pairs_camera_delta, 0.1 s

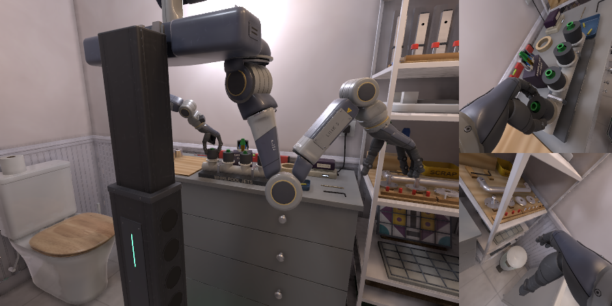R 425 50 633, 0 97 24, 100 0 2, 96, tips 15 -12 123, 21 106 124, 4 106 125, -13 107 122, -28 104 102. L -83 -11 1154, 0 97 24, -88 11 -47, 45, tips 15 -13 124, 24 -74 126, 6 -73 125, -10 -43 56, -22 -42 51. Base. Camera 388, -1 -97 -24

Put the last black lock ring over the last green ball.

R: position x=+0 y=+0 z=+0 | L: position x=+1 y=+1 z=+0 rotation rx=-0.2 ry=+13.7 rz=+2.9 grip=-15 thumb thumb_x=-1 thumb_y=-15 thumb_z=-2 index index_x=-1 index_y=+8 index_z=-1 middle middle_x=+0 middle_y=+8 middle_z=-1 ring ring_x=+0 ring_y=+0 ring_z=+0 little little_x=+0 little_y=+0 little_z=+0 | base forward=+0 left=+0 turn_left=+0.0
